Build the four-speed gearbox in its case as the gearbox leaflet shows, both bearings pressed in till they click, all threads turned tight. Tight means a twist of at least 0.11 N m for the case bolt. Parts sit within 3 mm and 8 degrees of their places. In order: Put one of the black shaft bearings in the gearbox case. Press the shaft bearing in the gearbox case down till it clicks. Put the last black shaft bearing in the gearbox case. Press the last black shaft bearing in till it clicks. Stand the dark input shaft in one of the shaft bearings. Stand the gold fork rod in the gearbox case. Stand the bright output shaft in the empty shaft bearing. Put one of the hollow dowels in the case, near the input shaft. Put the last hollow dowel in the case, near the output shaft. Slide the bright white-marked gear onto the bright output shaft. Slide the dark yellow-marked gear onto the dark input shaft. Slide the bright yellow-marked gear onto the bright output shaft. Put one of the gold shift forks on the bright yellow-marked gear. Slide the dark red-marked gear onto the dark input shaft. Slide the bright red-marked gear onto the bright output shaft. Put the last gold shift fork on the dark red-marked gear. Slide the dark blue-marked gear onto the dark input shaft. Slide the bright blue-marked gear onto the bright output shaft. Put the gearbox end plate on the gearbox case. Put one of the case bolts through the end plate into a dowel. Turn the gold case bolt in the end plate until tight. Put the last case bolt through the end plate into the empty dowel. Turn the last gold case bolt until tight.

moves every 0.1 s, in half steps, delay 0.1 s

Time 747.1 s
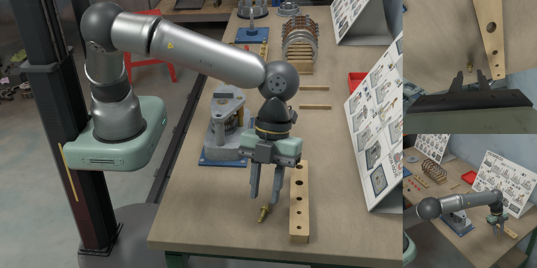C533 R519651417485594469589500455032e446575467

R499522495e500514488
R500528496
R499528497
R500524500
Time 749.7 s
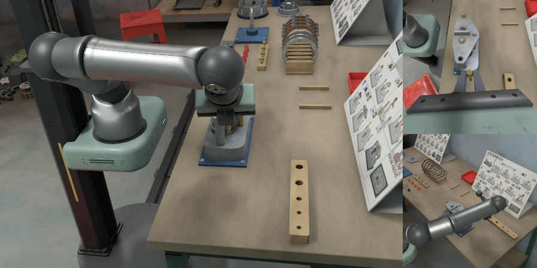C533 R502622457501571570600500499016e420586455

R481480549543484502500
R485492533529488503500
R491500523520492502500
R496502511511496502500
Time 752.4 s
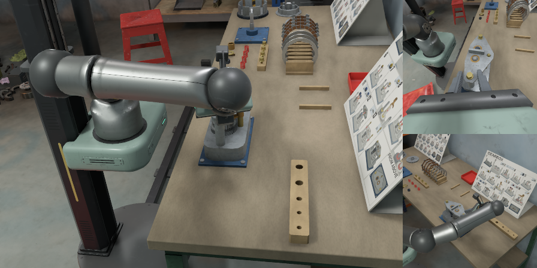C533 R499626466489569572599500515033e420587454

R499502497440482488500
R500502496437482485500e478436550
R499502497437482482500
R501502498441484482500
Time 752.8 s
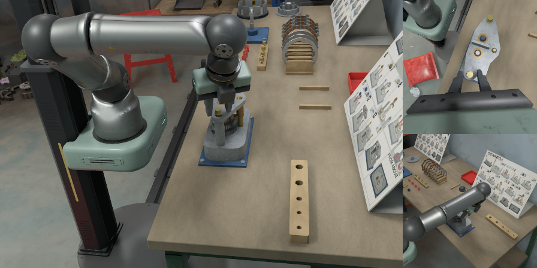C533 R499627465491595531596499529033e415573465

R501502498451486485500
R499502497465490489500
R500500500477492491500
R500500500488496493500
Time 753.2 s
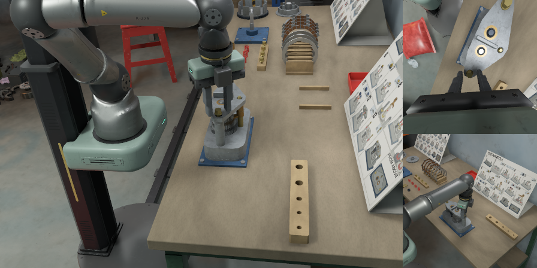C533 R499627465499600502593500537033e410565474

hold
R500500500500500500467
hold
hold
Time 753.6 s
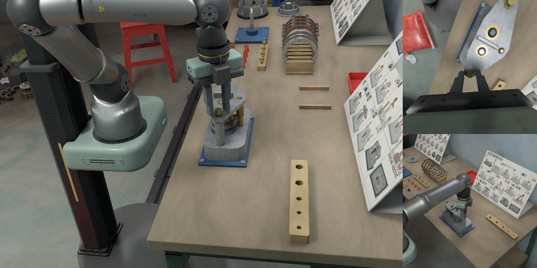C533 R499627465500600500593500537013e409565475

hold
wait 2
R500500500500540500500
R500500500500580500500
R500500500500598500500
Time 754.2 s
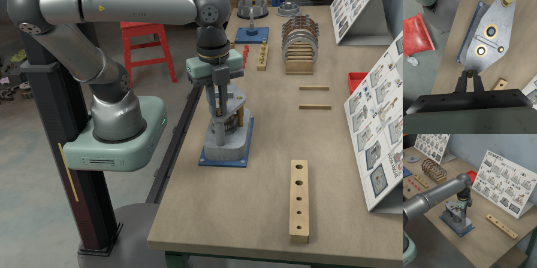C533 R499627465500600500599500517013e410560480

R500500500500604500500
R500500500500608500500
R500500500499608502500
R500500500499608502500e530466564
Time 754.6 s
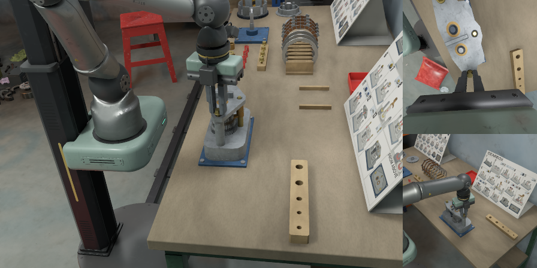C533 R499627465500600500581500441013e415551495

R500500500500608500500
R500500500500608500500
R500500500499608502500
R500500500499608502500e527488541
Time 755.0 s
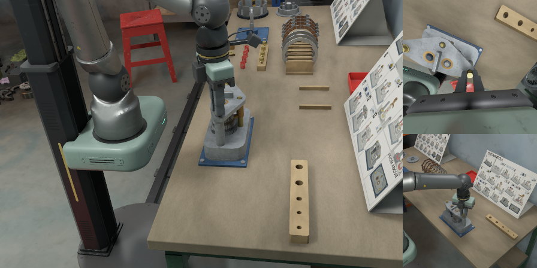C533 R499627465500600500510500401013e423545508

R500500500500608500500
R500500500500608500500
R500500500500608500500
R499500502500610500500e509498512
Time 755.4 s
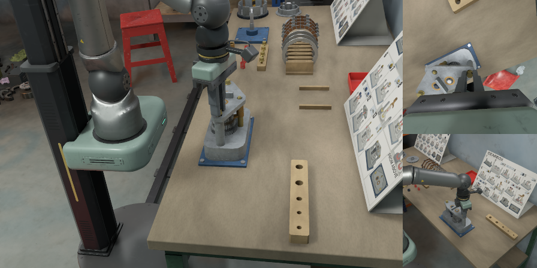C533 R499627465500600500433500425013e427544514

R499500502500610500500
R499500502500608500500
R499500502500608500500
R499500502500608500500
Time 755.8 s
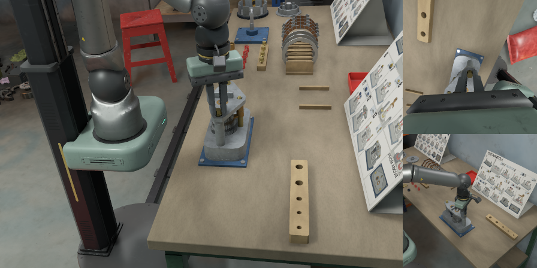C533 R499627465500600500400500500013e429543517

R502500501500610500500
R502500501500608500500
R502500501500608500500
R502500501500608500500e500500500
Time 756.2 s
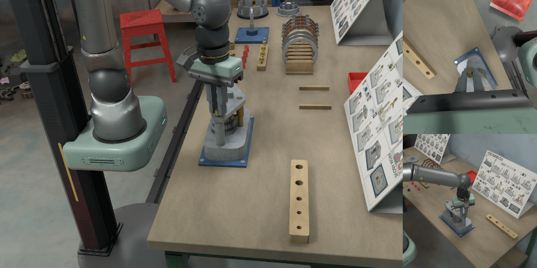C533 R499627465500600500433500574013e430543518

R502500501500606500500
R502500501500594500500
R502500501500576500500
R502500501501544498500
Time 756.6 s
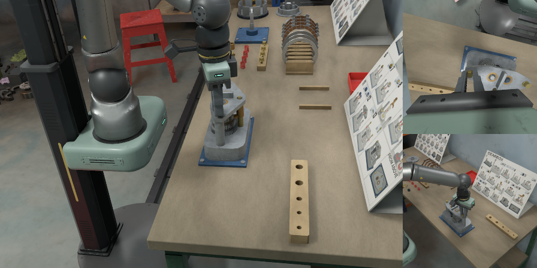C533 R499627465500600500502500600013e431543519

hold
hold
R502500501500500500510
R502500501500500500509
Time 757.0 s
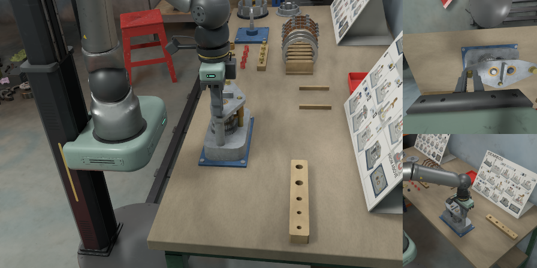C533 R499627465500600500514500599013e431543519

hold
hold
R498500499500492500500
R498500499500460500500
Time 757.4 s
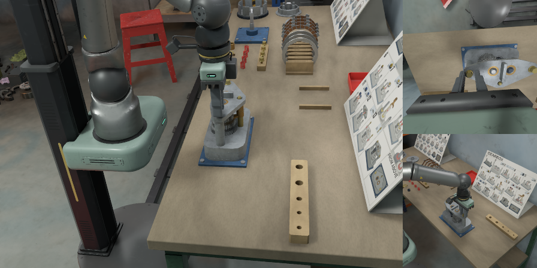C533 R499627465500600500514500599022e431543519

R500500500500426500500
R500500500500404500500e493500492
R500500500500394500500
R498500499500392500500
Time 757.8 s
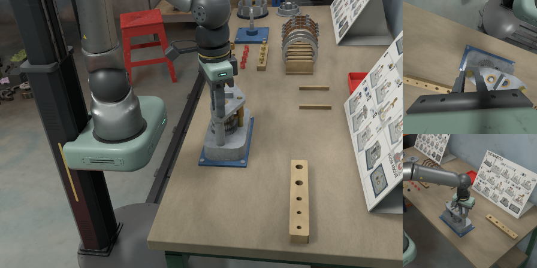C533 R499627465500600500456500590022e430543518

R502500501500390500500
R500500500500390500500
R500500500500392500500e493502489
R500500500500392500500
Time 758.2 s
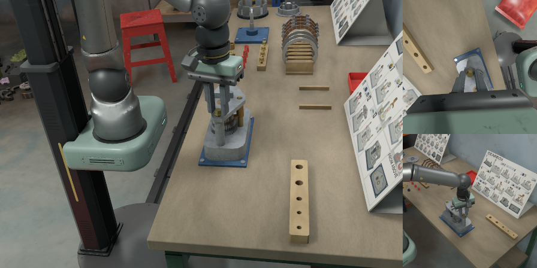C533 R499627465500600500404500527022e429543517

R500500500500392500500
R500500500500392500500
R498500499500390500500e489504482
R500500500500390500500
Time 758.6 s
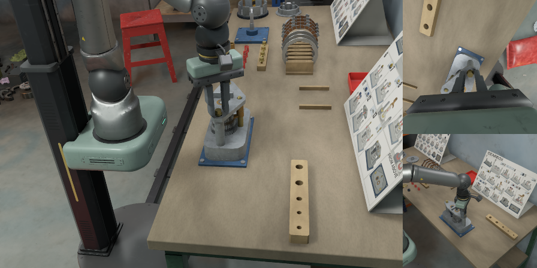C533 R499627465500600500415500447022e427544514

R500500500500392500500
R500500500499392502500e484506472
R500500500500392500500
R500500500500392500500
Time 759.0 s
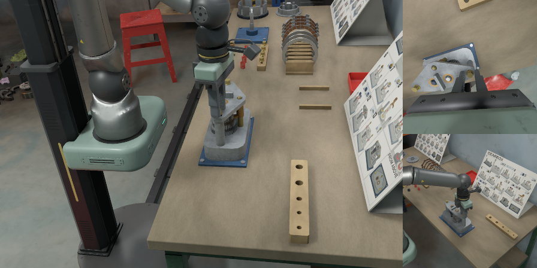C533 R499627465500600500482500402022e423545509

R500500500500392500500e471518451
R500500500500390500500
R498500499500390500500
R502500501500392500500
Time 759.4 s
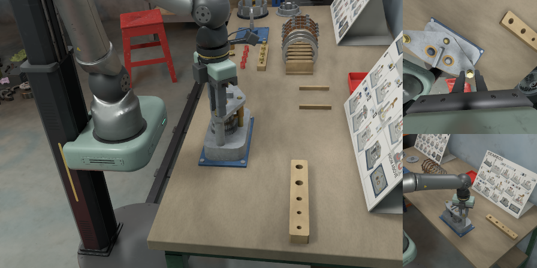C533 R499627465500600500562500421022e416550497

R500502500500392500500
R500502500500392500500e473544427
R500500500500394500500
R500500500500408500500
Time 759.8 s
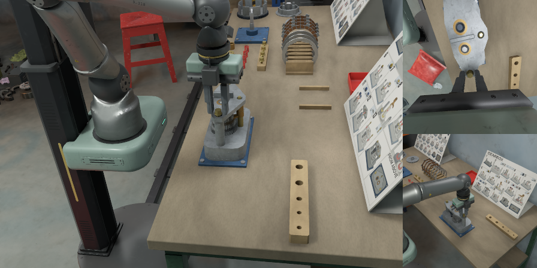C533 R499627465500600500600500493022e410559482

R500500500500426500500
R500502500500458500500
R500502500500486500500
hold
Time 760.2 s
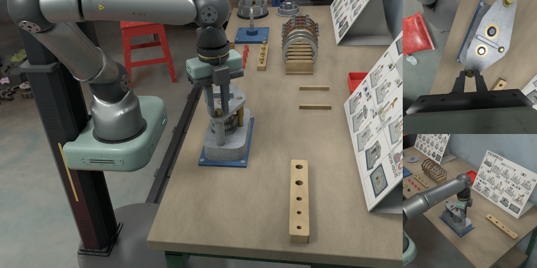C533 R499627465500600500593500537022e409564476

hold
R500500500500502500478
hold
R500500500500500500500
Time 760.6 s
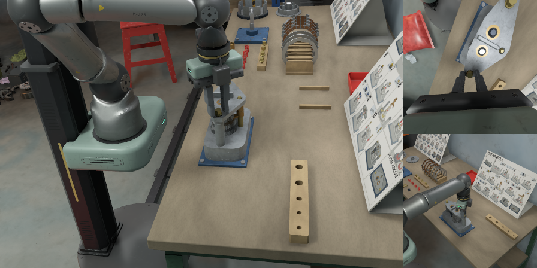C533 R499627465500600500593500537014e409564476

hold
R500500500500506500500
R500500500500538500500
R500500500500574500500
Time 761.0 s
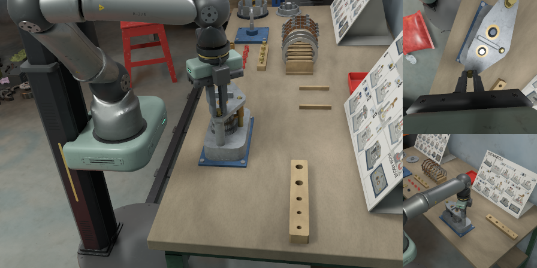C533 R499627465500600500595500532013e409562478

R500500500500596500500
R500500500500606500500
R500500500500608500500
R500500500500608500500
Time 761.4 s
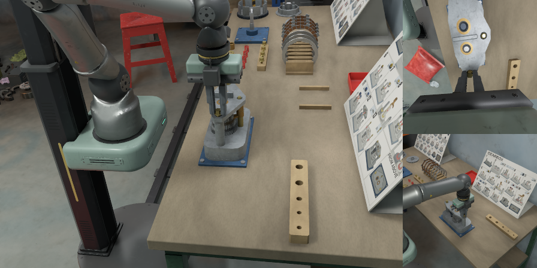C533 R499627465500600500591500459013e414552492

R500500500500608500500
R500500500499608502500e533474558
R500500500501608503500
R500500500500608500500
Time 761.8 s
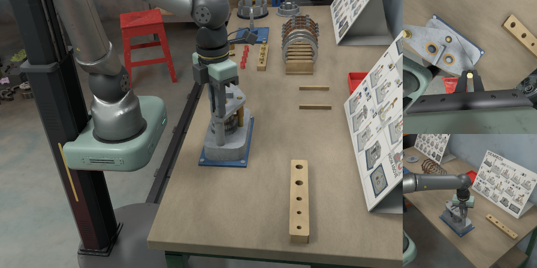C533 R499628465500600500531500405013e421546505

R500500500500608500500
R500500500500610500500e519494527
R500500500500608500500
R500500500500608500500
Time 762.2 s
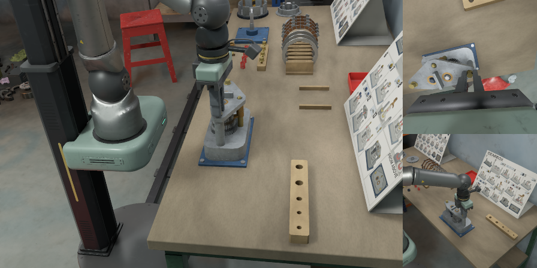C533 R499628465500600500450500413013e426544513

R500500500500610500500
R500500500500608500500
R500500500500608500500
R500500500500608500500e503500502
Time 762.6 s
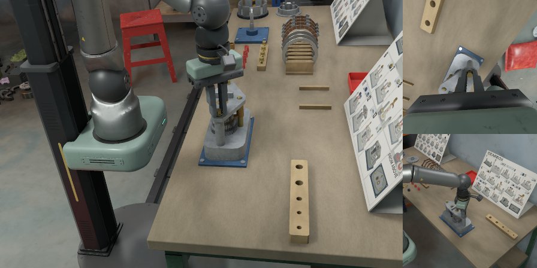C533 R499628465500600500402500479013e429544517

R500500500500610500500
R500500500500610500500
R502500501500608500500
R502500501500608500500
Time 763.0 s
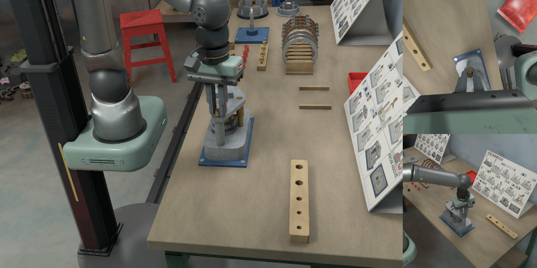C533 R499628465500600500419500559013e430543518

R502500501500608500500
R502500501500606500500
R502500501500594500500
R502500501500576500500e498500499
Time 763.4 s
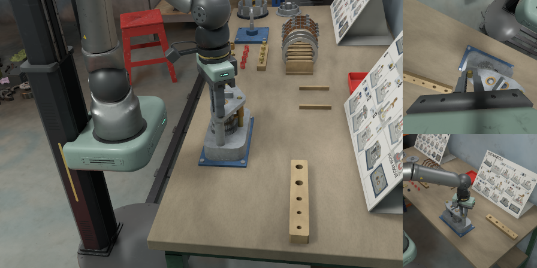C533 R499628465500600500487500599013e431543519

R502500501500544500500
hold
hold
hold
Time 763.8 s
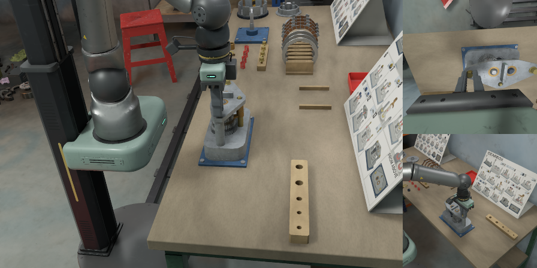C533 R499628465500600500514500599013e431543518

R502500501501500498510
R502500501501500498509
hold
hold
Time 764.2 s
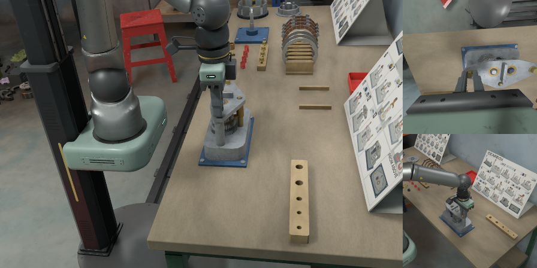C533 R499628465500600500514500599013e431543519

hold
R500500500
R498500499500478500500
R498500499500442500500
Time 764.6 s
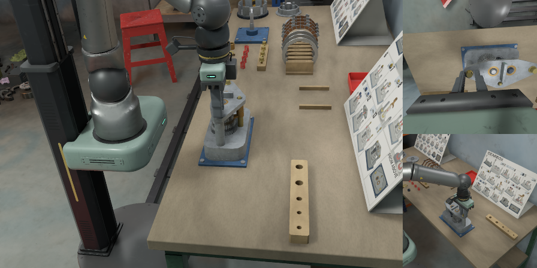C533 R499628465500600500508500600022e431543519

R500500500500412500500
R500500500500398500500
R500500500500394500500e493500492
R500500500500392500500
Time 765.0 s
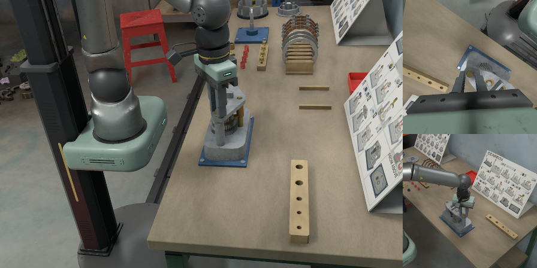C533 R499628465500600500439500579022e430543518

R500500500500390500500
R502500501500390500500
R500500500500392500500e492502491
R498500499500392500500
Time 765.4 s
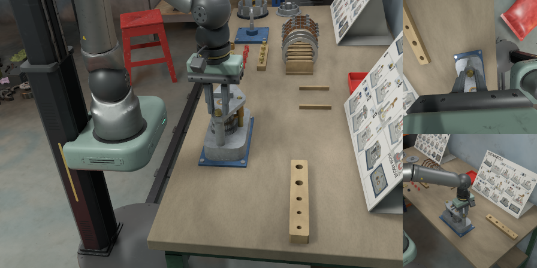C533 R499628465500600500400500507022e429544516

R498500499500390500500
R500500500500390500500
R500500500500392500500e489502482
R500500500500392500500
